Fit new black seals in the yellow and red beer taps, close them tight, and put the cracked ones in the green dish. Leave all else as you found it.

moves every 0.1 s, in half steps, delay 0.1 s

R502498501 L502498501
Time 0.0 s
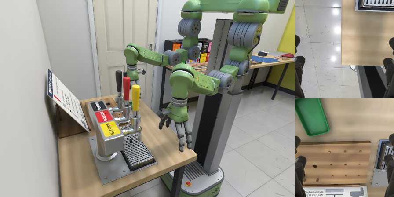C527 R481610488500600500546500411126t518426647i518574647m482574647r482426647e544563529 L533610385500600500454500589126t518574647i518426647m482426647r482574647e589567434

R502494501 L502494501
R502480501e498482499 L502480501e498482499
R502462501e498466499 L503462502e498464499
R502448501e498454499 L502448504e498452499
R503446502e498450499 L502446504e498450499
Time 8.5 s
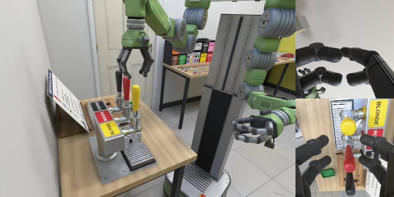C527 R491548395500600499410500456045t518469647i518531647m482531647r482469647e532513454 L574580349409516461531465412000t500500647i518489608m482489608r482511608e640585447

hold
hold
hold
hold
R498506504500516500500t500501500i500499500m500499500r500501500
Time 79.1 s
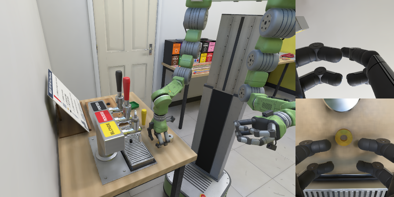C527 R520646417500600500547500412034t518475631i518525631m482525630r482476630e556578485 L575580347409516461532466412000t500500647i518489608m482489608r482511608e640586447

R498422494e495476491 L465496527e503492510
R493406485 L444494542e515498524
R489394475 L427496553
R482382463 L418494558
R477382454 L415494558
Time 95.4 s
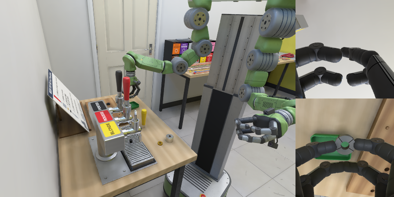C527 R477624500500600499427500432019t517483630i518519631m482504630r482493629e553570508 L575578347409516461532466412000t500500647i518489608m482489608r482511608e640586446

R497520549
R500512531
R500504516
hold
hold
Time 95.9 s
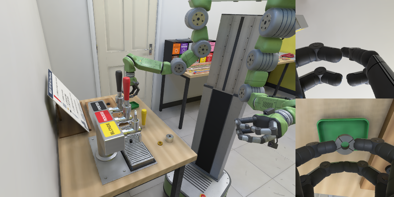C527 R476629512500600499423500436019t517483630i518519631m482504630r482493629e553571510 L575578347409516461532466412000t500500647i518489608m482489608r482511608e640586446

R503500500
R503502500
R503520500
R504540502
R506554501
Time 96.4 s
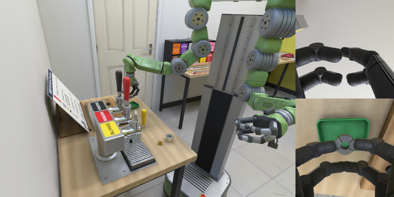C527 R476632512500600500423500436019t517483630i518519631m482504630r482493629e553573510 L575578347409516461532466412000t500500647i518489608m482489608r482511608e640586446

R506554501
R504546499t502515492i499475484
R503536500500500500500
R503528500
R503526500
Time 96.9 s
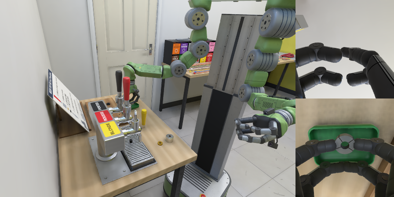C527 R477643511500600500423500436019t519483630i518518630m482504630r482493629e553575510 L575578347409516461532466412000t500500647i518489608m482489608r482511608e640586446

R503522500
R501518502
R501512502
hold
hold
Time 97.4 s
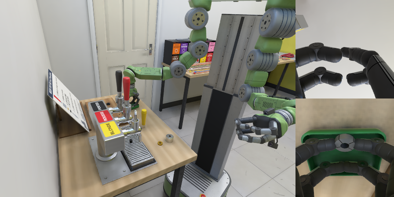C527 R477649511500600500423500436019t520483630i518518630m482504630r482493629e553576510 L575578347409516461532466412000t500500647i518489608m482489608r482511608e640586446

hold
Rt499508496i500487493m500488492r500512493
Rt500499500i500499500m500499500r500501500
Ri500500501m500501500r500499500
Rt500499500i500501500m500501500r500499500
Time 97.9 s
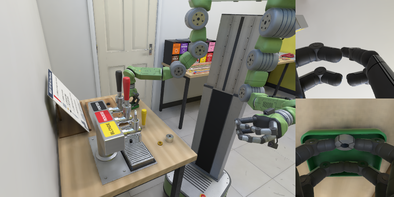C527 R477649511500600500423500436021t519482631i518519631m482504630r482493630e553576510 L575578347409516461532466412000t500500647i518489608m482489608r482511608e640586446

Rt500499499i500501499m500501499r500499499
Rt500498499i500502499m500502499r500498499
Rt500492501i500508499m500512500r500488500
Rt499493501m500516501r500487501
Rt499497500i500504500m500514501r500489501
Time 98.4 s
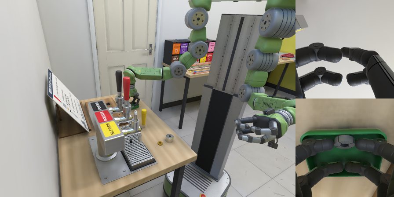C527 R477649511500600500423500436030t519477630i518523631m482509630r482488629e553576510 L575578347409516461532466412000t500500647i518489608m482489608r482511608e640586446

Rt500501500
Rt500497500i500496501
Rt500502500
Rt500507498i500495498m500494497r500506498
Rt500512496i500490494m500487494r500513494
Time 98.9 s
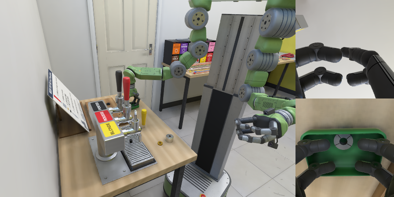C527 R477649511500600500423500436033t519475630i518523631m482522631r482478630e553576510 L575578347409516461532466412000t500500647i518489608m482489608r482511608e640586446

Rt500500501i500501500m500502500r500499500
R501496502t500496502i500503502r500494502
R503490500m500508503
R503482500
R503470500
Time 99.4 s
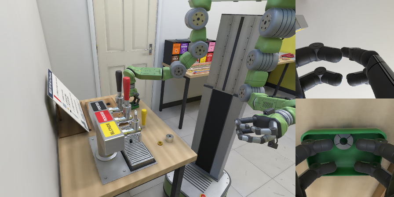C527 R477648511500600500423500436029t519477631i518523630m482522630r482478630e553576510 L575578347409516461532466412000t500500647i518489608m482489608r482511608e640586446

R501456502
R498446501500494500500t500498500i500503500m500503500r500497500
R493440501500484500500
R476440499500466500500
R449440498500446500500
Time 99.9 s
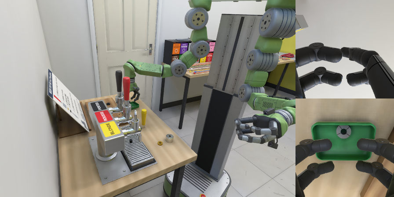C527 R476637511500600500426500432033t519475631i518525630m482525630r482475630e553574510 L575578347409516461532466412000t500500647i518489608m482489608r482511608e640586446

R421450498499428498500
R398466499499416498500
R388482500500412500500
R393492500501414502500
R406496500500422503500
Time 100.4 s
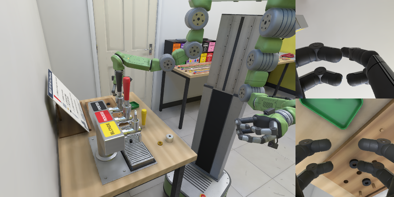C527 R455627511501600500480500402035t519475631i518526630m482526630r482474630e532565510 L575578347409516461532466412000t500500647i518489608m482489608r482511608e640586446

R421498498500432503500
R436500498500444503500
R450500500500456503500
R464500501500468503500
R476500499500478500500
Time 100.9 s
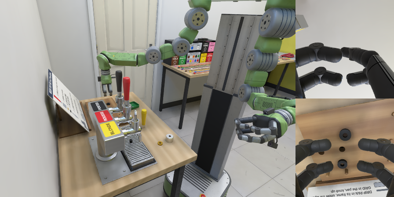C527 R435627511501600500536500407035t519475631i518526630m482526630r482474630e511554510 L575578347409516461532466412000t500500647i518489608m482489608r482511608e640586446

R489500499500488500500
R497498500
hold
R503496500500500503500
hold
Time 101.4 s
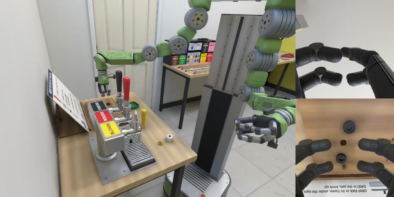C527 R431627511501600500546500411035t519475631i518526630m482526630r482474630e507551510 L575578347409516461532466412000t500500647i518489608m482489608r482511608e640586446

hold
R501504502500518500500
R501512504500540500500
R502520506500564500500
R505524509500582500500
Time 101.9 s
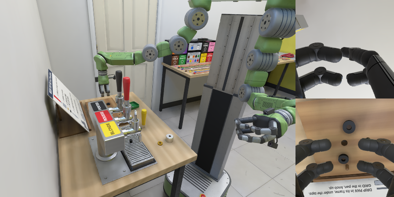C527 R431629511500600500529500404035t519475631i518526630m482526630r482474630e507552511 L575578347409516461532466412000t500500647i518489608m482489608r482511608e640586446

R506528510500596500500
R509530511500602500500
R511530509500602500500
R512528508501596502500
R512526505501582502500
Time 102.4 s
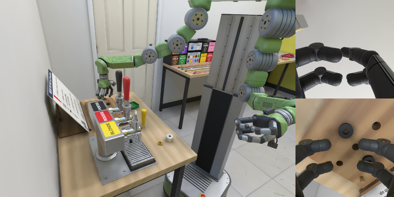C527 R432636513501600500454500411035t519475631i518526630m482526630r482474630e507555512 L575578347409516461532466412000t500500647i518489608m482489608r482511608e640586446

R513522503500564500500
R510522502500538500500
R506524501500516500500
R503522500
R503516500
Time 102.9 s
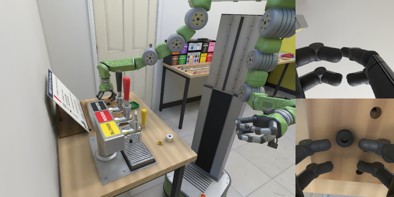C527 R434643514501600500418501442035t519475631i518526630m482526630r482474630e508557512 L575578347409516461532466412000t500500647i518489608m482489608r482511608e640586446

R503512500
R503510500
hold
R503502500
hold
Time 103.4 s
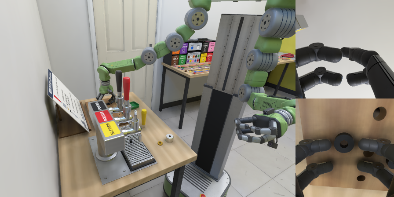C527 R434646514500600500418500442035t519475631i518526630m482526630r482474630e506557512 L575578347409516461532466412000t500500647i518489608m482489608r482511608e640586446

hold
Rt500504500i500498500m500498500r500502500
Rt500506500i500492500m500492500r500508500
R503500500i500489500m500489500r500511500
Ri500495500m500496500r500505500
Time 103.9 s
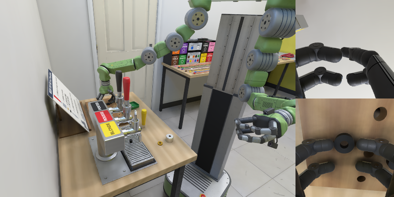C527 R434647514500600500418500442026t519479631i518521630m482521630r482479630e506556512 L575578347409516461532466412000t500500647i518489608m482489608r482511608e640586446

Rt500497500i500501500m500496500r500505500
R503502500t500499499i500498499m500499499r500501499
Rt500501499i500494498m500496498r500504498
Rt500503499m500496498
Rt500505499i500493498m500494498r500505498
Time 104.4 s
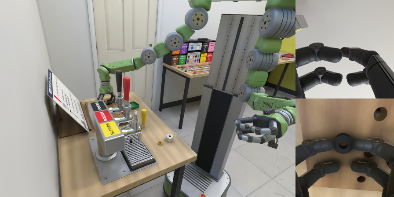C527 R434647514501600500418500442023t519479630i518518630m482515629r482486629e506556512 L575578347409516461532466412000t500500647i518489608m482489608r482511608e640586446

Rr500504499
hold
Ri500493498r500502500
hold
R503498500
R503494500
R504488499
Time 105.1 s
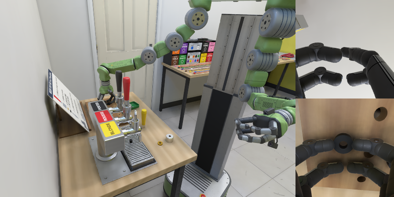C527 R434647514501600500418500442022t519480630i518517630m482510627r482490628e506556512 L575578347409516461532466412000t500500647i518489608m482489608r482511608e640586446

R502484499
R504482499
R503480500
R503484500
R500482500
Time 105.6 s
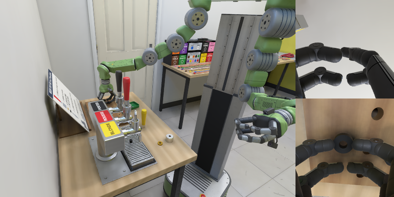C527 R434644514501600500418500442022t519480630i518517630m482510627r482491628e508558512 L575578347409516461532466412000t500500647i518489608m482489608r482511608e640586446

R503486500
R503490500
hold
hold
hold
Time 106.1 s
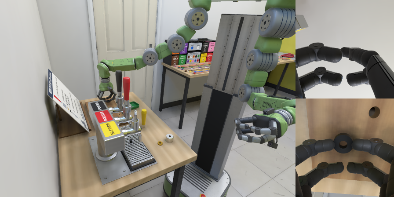C527 R434641514500600500418500442022t519480630i518517630m482510627r482491628e508558512 L575578347409516461532466412000t500500647i518489608m482489608r482511608e640586446

R507474499
R515448496
R531426482
R553416466500494500500
R567412446500482500500
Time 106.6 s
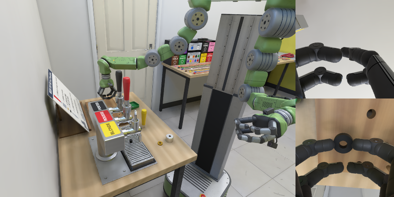C527 R437633513500600500418500442022t519480630i518517630m482510627r482491628e514560511 L575578347409516461532465412000t500500647i518489608m482489608r482511608e640586446

R572416430500470500500
R574426417500464497500
R576434410500462497500
R576442403500462497500
R575446399499462498500
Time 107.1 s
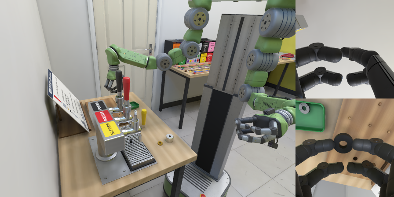C527 R454612495499600500435500424022t519480630i518517630m482510627r482491628e530564505 L575578347409516461532466412000t500500647i518489608m482489608r482511608e640586446

R573450397499462498500
R573454394500462497500
R571458391500462497500e530470470 Le499500498
R571458389500462497500e527462470 Le499502498
R571458389499462498500e521460469 Le502502499
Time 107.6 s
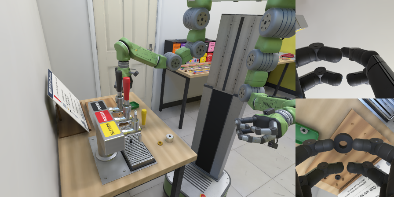C527 R472600469499600501463500407022t519480630i518517630m482510627r482491628e541560497 L575578347409516461532466412000t500500647i518489608m482489608r482511608e640586446

R568460388499462498500e517458467 Le501502502
R567460387499462498500e508462460
R564462387499462498500e504466455 Le500498500
R563462385499462498500e498468447
R559462383499462498500e498458442 Le500500500
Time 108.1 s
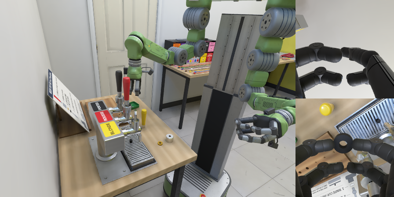C527 R489590439499600501496501400022t519480630i518517630m482510627r482491628e545550488 L575578347409516461532466412000t500500647i518489608m482489608r482511608e640586446

R555460381499464498500e495454434 Le500502500
R549460381497464500500e490458425
R537458378497462500500e484456415
R518456378497464500500e477450407
R489456390497468500500e466442409
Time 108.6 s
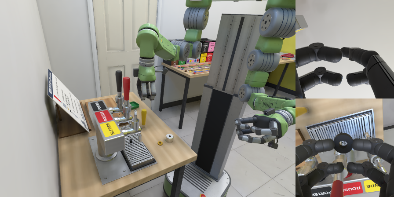C527 R502580408500600501529501404022t519480630i518517630m482510627r482491628e543539470 L575578347409516461532466412000t500500647i518489608m482489608r482511608e640586446

R463460409497474500500e458438418
R443468438497484500500
R438476466
R449484488
R463490499
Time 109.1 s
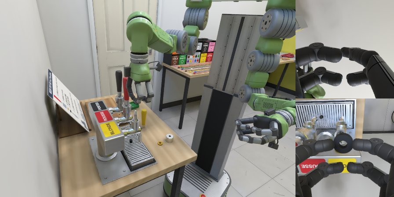C527 R494572387501600501547501412022t519480630i518517630m482510627r482491628e533524451 L575579347409516461532466412000t500500647i518489608m482489608r482511608e640586446

R480496504
hold
R500500503498500501500
hold
R501502504
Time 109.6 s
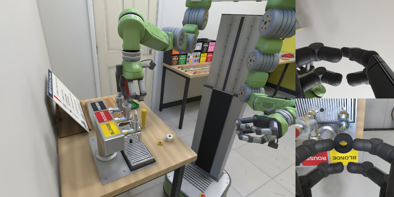C527 R489571386500600500546500411022t519480630i518517630m482510627r482491628e530522450 L575578347409516461532466412000t500500647i518489608m482489608r482511608e640586446

R501516504
R501534504
R500544503
R500544503
R500534503
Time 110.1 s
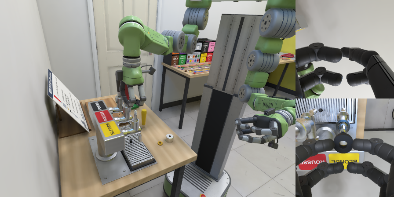C527 R489577386500600500546500411022t519480630i518517630m482510627r482491628e531527450 L575578347409516461532466412000t500500647i518489608m482489608r482511608e640586446

R501524504
R501516504
R501514504
R501512504
R501510504
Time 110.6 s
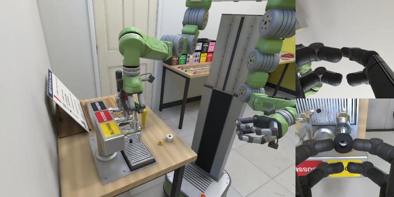C527 R489584386500600500546500411022t519480630i518517630m482510627r482491628e531531451 L575578347409516461532466412000t500500647i518489608m482489608r482511608e640586446

hold
R501502502
hold
hold
Rt500503499i500495498
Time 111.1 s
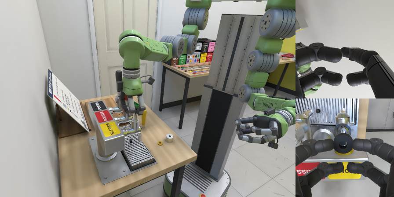C527 R489585386500600500546500411022t519480630i518517630m482510627r482491628e531532451 L575578347409516461532466412000t500500647i518489608m482489608r482511608e640586446

Rt500501499i500498499
Rt500499500i500501500m500501500r500499500
Rt500499500m500502500r500498500
Rt500498500i500502500m500503500r500497500
Rt500498500i500503500m500503500r500497500
Rt500495500i500505500m500507501r500493501
Rt500497500i500503500m500508502r500491502
Rt499500500i500502500m500508502r500491502
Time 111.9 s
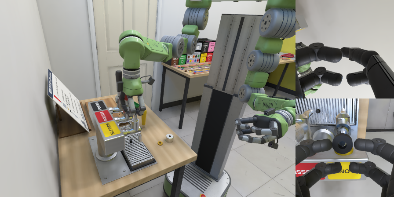C527 R489585386500600500546500411029t519476630i518521630m482514628r482486628e531532451 L575579347409516461532466412000t500500647i518489608m482489608r482511608e640586446

Rt500503500m500505502
R501498504r500497501
hold
R501496504
R501490504
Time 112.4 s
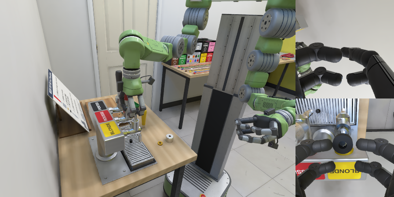C527 R489585386500600500546500411030t519477630i518523630m482522630r482478630e531532451 L575578347409516461532466412000t500500647i518489608m482489608r482511608e640586446

R501482504m500501500
R499478506r500499500
R499480506
R499488506
hold
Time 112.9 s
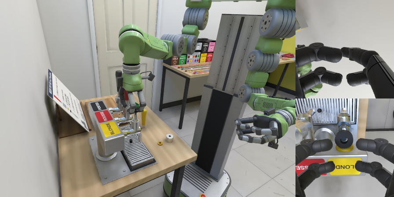C527 R488581387500600500546500411030t519477630i518523630m482523630r482477630e531530451 L575578347409516461532466412000t500500647i518489608m482489608r482511608e640586446

hold
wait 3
R501498507
hold
hold
R500498503
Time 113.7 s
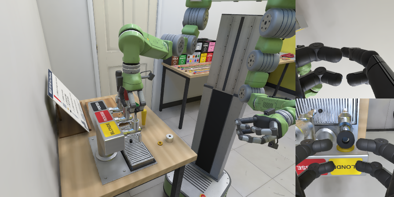C527 R488581387500600500546500411030t519477630i518523630m482523630r482477630e531530451 L575578347409516461532466412000t500500647i518489608m482489608r482511608e640586446

hold
Rt500503500i500497500m500498500r500503500
Rt500505500i500495500m500495500r500505500
hold
Rt500503500i500495500m500496500r500505500
Rt500502500i500495500m500496500r500505500
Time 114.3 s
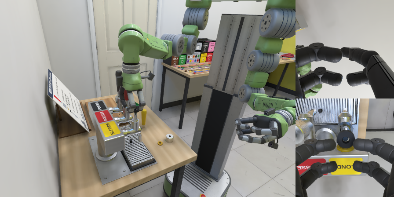C527 R488581387500600500546500411021t519482630i518519630m482519630r482481630e531530451 L575579347409516461532466412000t500500647i518489608m482489608r482511608e640586446

Rt500502500m500496500
Rt500503500i500498500
Rt500501499i500497499m500498499r500503499
Rt500501500i500500501m500499500r500500501
Ri500498500m500498500r500502500
Rt500503499i500496498m500495498r500505498
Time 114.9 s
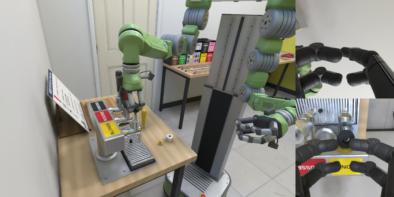C527 R488581387500600500546500411013t519484630i518513630m482514630r482486630e531530451 L575579347409516461532466412000t500500647i518489608m482489608r482511608e640586446

R501502502t500501501i500501500m500501501r500499500
R502508499t500500501m500502501
R502512499
R501514502
R503514503
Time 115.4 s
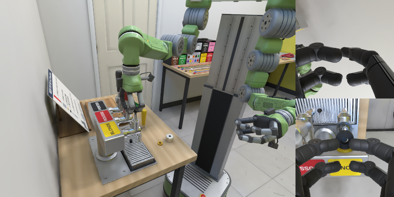C527 R488583387500600500546500411012t519486631i518514630m482514630r482486630e531531451 L575579347409516461532466412000t500500647i518489608m482489608r482511608e640586446

R501518504
R501524504
R501530504t499499501
R501536504
R501540504t499499502i500502503
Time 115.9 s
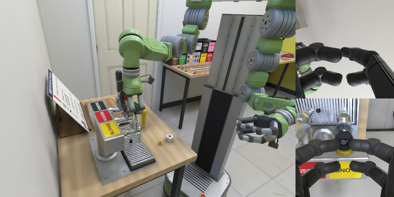C527 R488585387500600500546500411011t519486629i518514629m482514630r482485631e531532451 L576578347409516461532466412000t500500647i518489608m482489608r482511608e640586446

R501540504
R501538504t500498503i500502504
R499536506t500498504i500503504
R501532504t500497504i500503504
R502528506t500497504i500504504
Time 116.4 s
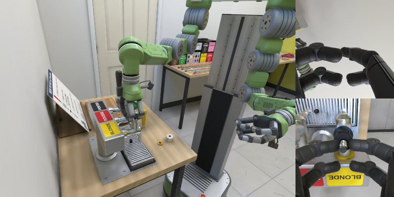C527 R488591386500600500546500411010t518487629i518513629m482514630r482485631e530535451 L575578347409516461532466412000t500500647i518489608m482489608r482511608e640586446

R502526506t500496504
Rt501496505i500504505
Ri500505505
hold
Rt500496504
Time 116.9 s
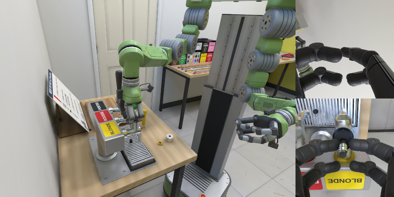C527 R488593386500600500546500411011t519486630i518513630m482514630r482485631e531536451 L575578347409516461532466412000t500500647i518489608m482489608r482511608e640586446

R502514506i500506504
R502504506t500495504
R502494506t500492504i500509504m500503500r500497500
R501486504t500485504i500515503m500508500r500492500
R501484504t500484500i500516500m500510500r500490500
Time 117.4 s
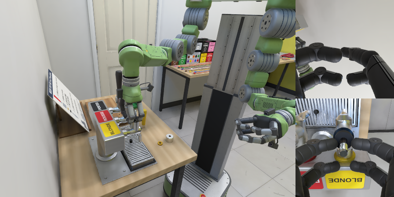C527 R488592387500600500546500411022t519481634i518519634m482516630r482484631e531536451 L575579347409516461532466412000t500500647i518489608m482489608r482511608e640586446

R503486503t500493497i500505497
Rt500502496i500499497
Ri500496498
Rt500504499
R500496503
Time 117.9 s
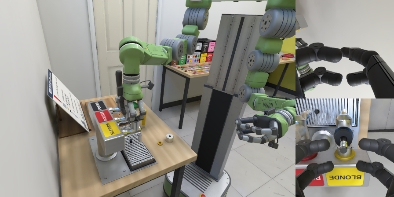C527 R488590387500600500546500411036t519474631i518526631m482525631r482475631e531535451 L575578347409516461532466412000t500500647i518489608m482489608r482511608e640586446

R500478503
R501458504t500499500m500501500e497470497 Le502500499
R505442503t500499500
R515440503
R543454501
